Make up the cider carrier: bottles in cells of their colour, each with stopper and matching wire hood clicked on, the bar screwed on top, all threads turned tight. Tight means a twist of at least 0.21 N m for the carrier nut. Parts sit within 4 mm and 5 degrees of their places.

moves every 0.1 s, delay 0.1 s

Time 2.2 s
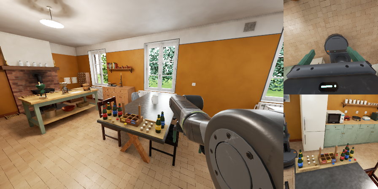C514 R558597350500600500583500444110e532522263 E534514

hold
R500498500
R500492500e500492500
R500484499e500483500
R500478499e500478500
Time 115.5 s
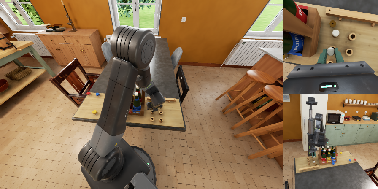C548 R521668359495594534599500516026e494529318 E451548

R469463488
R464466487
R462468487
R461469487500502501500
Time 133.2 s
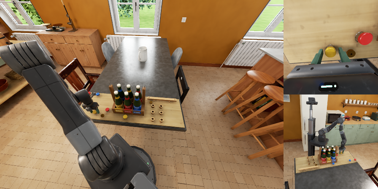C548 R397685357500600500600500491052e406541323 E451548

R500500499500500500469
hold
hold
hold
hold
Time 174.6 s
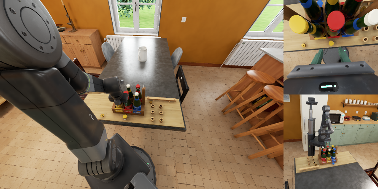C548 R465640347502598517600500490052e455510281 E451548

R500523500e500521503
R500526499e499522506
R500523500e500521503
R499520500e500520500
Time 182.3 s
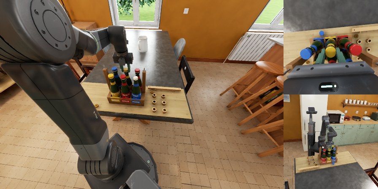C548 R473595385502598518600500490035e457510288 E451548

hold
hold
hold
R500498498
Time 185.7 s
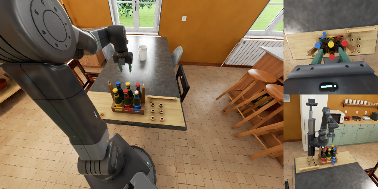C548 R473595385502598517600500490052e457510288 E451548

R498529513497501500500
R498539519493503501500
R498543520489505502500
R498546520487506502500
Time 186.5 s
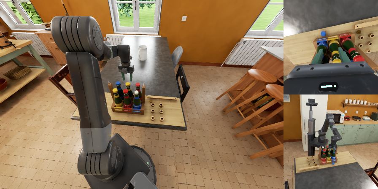C548 R469632400497599487597500477052e456528328 E451548

R483547507487506504500
R483547506488506504500
R485547505488505504500
R487548503489505504500
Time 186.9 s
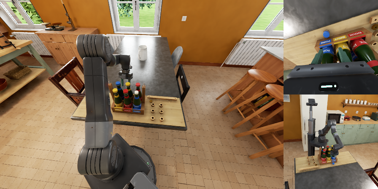C548 R463650402491595470595500470052e455540342 E451548

R490547502491504503500
R495539501495503502500
R498529500
R499515499
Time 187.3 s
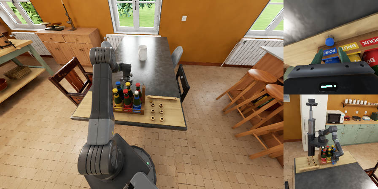C548 R459669404485590460594499465052e454557355 E451548

hold
hold
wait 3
R501499499
hold
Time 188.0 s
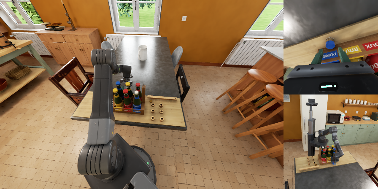C548 R459672404485591460594500465052e454559357 E451548

hold
hold
R500508499
R500517499
R500520499
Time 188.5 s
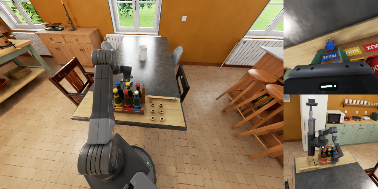C548 R459675404485591460594500465052e454560357 E451548

R500516499
R500509499
hold
hold
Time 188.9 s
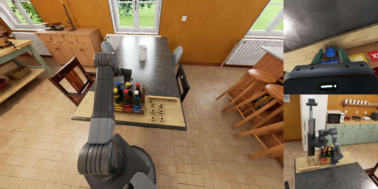C548 R459681404485591460594500465052e454565360 E451548

R500499499500500500470
hold
hold
hold
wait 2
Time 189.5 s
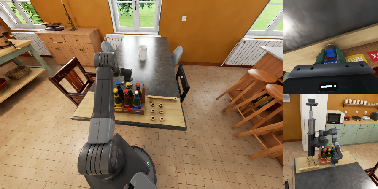C548 R459681404485591460594500465034e454565360 E451548

hold
hold
R500482498
R501463498
R502451498
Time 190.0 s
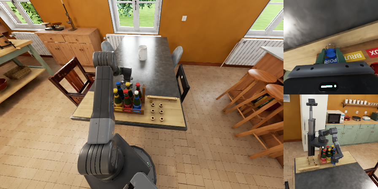C548 R459676404485591460594500465034e454563358 E451548

R502447499500498500500
R504444499500491500500
R506444497500485500500
R510445496500482500500
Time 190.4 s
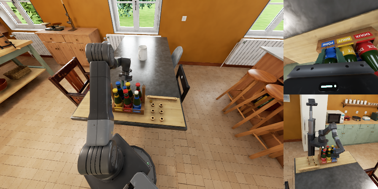C548 R461649404490591459597500477034e454548349 E451548

R514447496499481500500
R522451494499481500500
R530456492500482500500
R535459486500482500500
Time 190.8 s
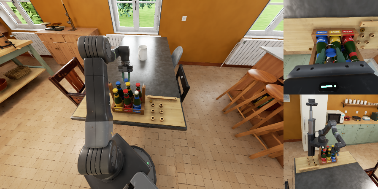C548 R469630402500591458600500502034e454542343 E451548

R535462479500481500500
R531465471500481499500
R527469464500481499500
R521477456500481500500
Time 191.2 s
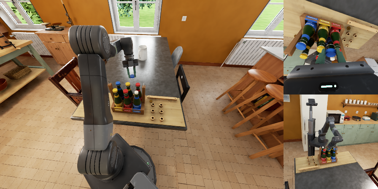C548 R483614392513591460595500530034e458531332 E451548

R516487450500482500500
R511498448500482499500
R508506451499483499500
R504512463499487500500
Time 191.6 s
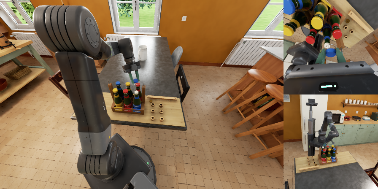C548 R490610371523591465583500555034e458519313 E451548

R502515477500492500500
R501511490
hold
R499500499500500500500
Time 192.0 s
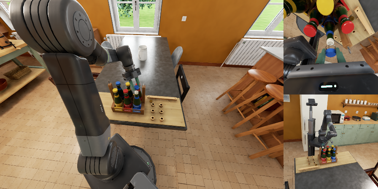C548 R491615363527591467577500564034e458515305 E451548

R499499499
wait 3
R499500500
hold
hold
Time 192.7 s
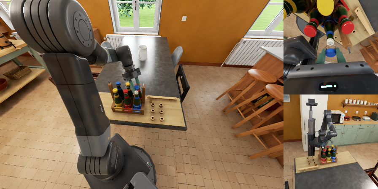C548 R491615363527591467577500564034e458515305 E451548

hold
R500506499
R499514499
R499518499
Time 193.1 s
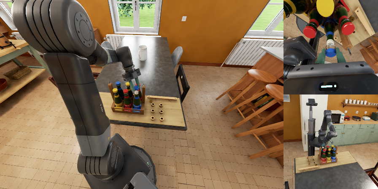C548 R491618363527591467577500564034e458516307 E451548

R499519499
R500519499
R500517499
R500516499
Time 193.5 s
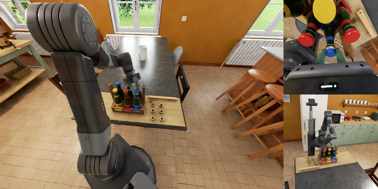C548 R491626363527590467577500564034e458517310 E451548

R499515499
R499515499
hold
R500511498
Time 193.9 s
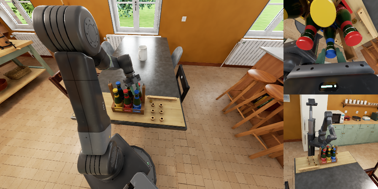C548 R491628364528590467577500563034e458519313 E451548

hold
R500510498
R500503498
R500497498
R500495498
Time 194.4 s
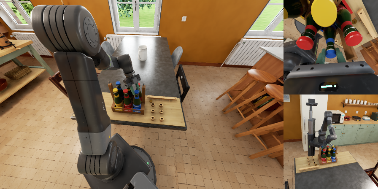C548 R491628364528590467577500564033e458518312 E451548

hold
R499495499
hold
hold
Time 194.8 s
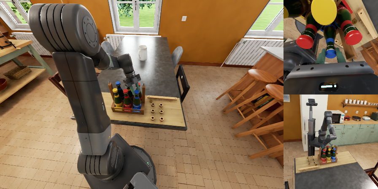C548 R491627363527591467577500564033e458518311 E451548

hold
R499500499
R499501499500500500519
R500500500
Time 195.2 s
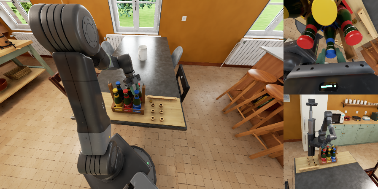C548 R491628363527591467577500564033e458518311 E451548

hold
R500499499
hold
hold
hold
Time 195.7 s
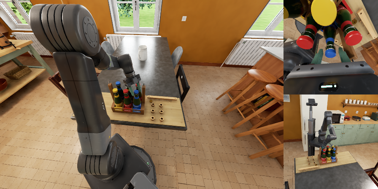C548 R491628363527591467577500564052e458518311 E451548

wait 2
R500483499
R501466500500500500494
R506457501
R514457505501498500500
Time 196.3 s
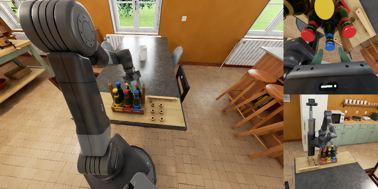C548 R491618364527591467577500564052e458516308 E451548

R524466510503494502500
R533477515504489504500
R541490519505486505500
R545502521506485506500
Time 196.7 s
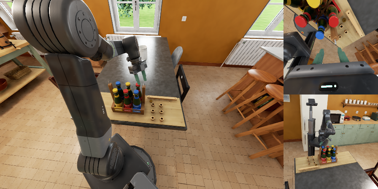C548 R503605369526593475569500572046e461514303 E451548

R544515522506484506500
R540524522505484507500
R536531521505484507500
R534535520505485507500
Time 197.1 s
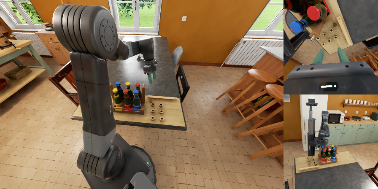C548 R522612379520597488550501587046e470518310 E451548

R532536520504485507500
R531536520504484507500
R530537519503484508500
R529538518503485508500
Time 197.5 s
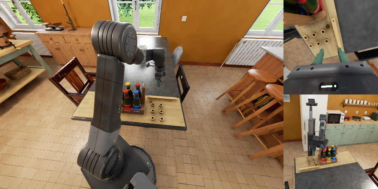C548 R536628388510599497528501596046e481527321 E451548

R527540517502487507500
R524540514502490505500
R516536509501494503500
R508528504
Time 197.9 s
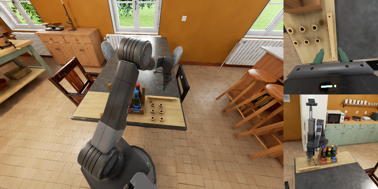C548 R548648396500600500510500600046e495543335 E451548

R502515502
R500504500
hold
hold
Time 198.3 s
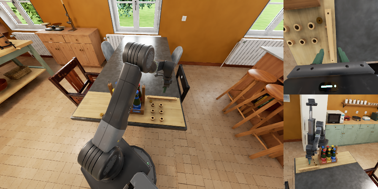C548 R549652396500600500510500600046e497545336 E451548

hold
R499514500
R499529500
R499537500
R499536499
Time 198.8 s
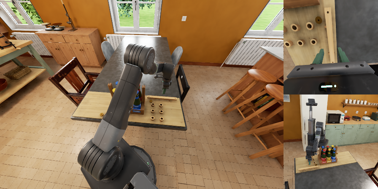C548 R549659396500600500510500600046e498548339 E451548

R499535499
R500533500
R500529500
R499524499
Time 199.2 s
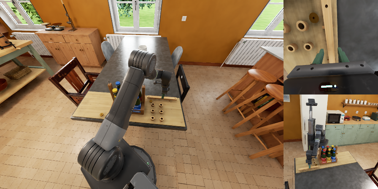C548 R549674396500600500510501600046e501557344 E451548

R499513499
hold
hold
R499499499500500500466
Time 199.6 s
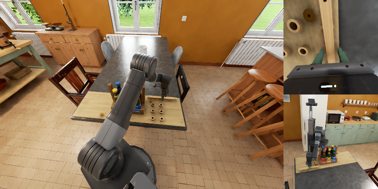C548 R549681396500600500510500600046e502560346 E451548

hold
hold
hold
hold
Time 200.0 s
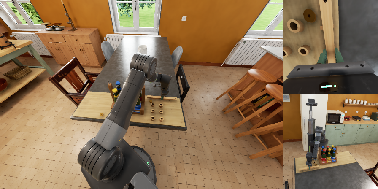C548 R549681396500600500510500600025e502560346 E451548

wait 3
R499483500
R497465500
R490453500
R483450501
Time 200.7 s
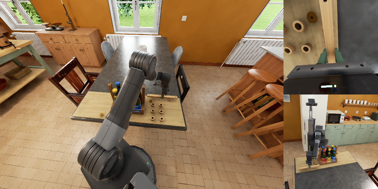C548 R548671396500600500510500600026e499552342 E451548

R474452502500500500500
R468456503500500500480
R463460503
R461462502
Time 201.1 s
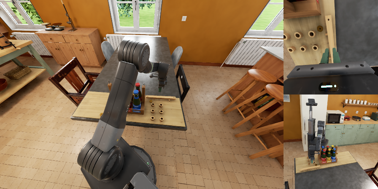C548 R536651398500600500510500600011e488539335 E451548

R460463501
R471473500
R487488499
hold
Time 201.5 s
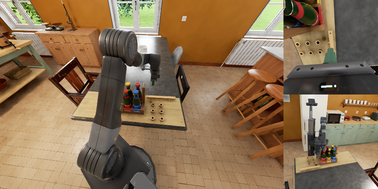C548 R523638398500600500510500600000e481533330 E451548

hold
R512504498500500500540
R525509498500499500540
R536514498500499500540
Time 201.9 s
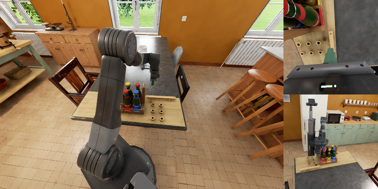C548 R524639398500600500510500600000e482533330 E451548

R539516497500499500540
R537516497500499500527
R531516498501498500500
R520517498
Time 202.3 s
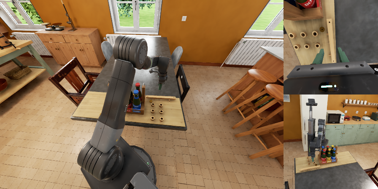C548 R542646397500600500508500600046e493542335 E451548

R509517499
R503511499
hold
hold
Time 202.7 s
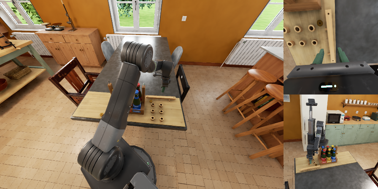C548 R546653397499600500507500600046e495545336 E451548

hold
hold
R499514501
R499528501
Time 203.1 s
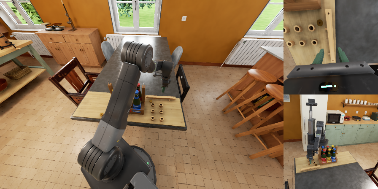C548 R547655398500600500507500600046e496546338 E451548

R499536501
R499535500
R499535499
R499533499
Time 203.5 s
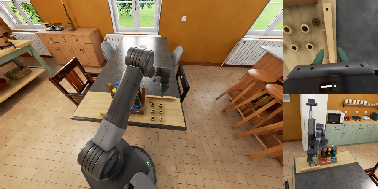C548 R546671398500600500507500600046e499554343 E451548

R499529500
R499524499
R500513499
R500503499
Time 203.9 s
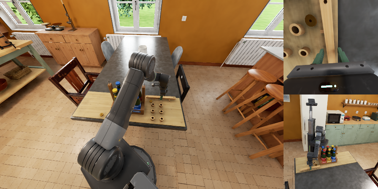C548 R546681397500600500507500600046e500559346 E451548

hold
R499499499500500500467
hold
hold
hold
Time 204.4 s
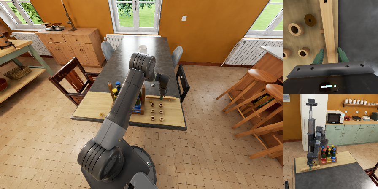C548 R546681398500600500507500600038e500560346 E451548

hold
hold
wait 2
R499484500
R499467500
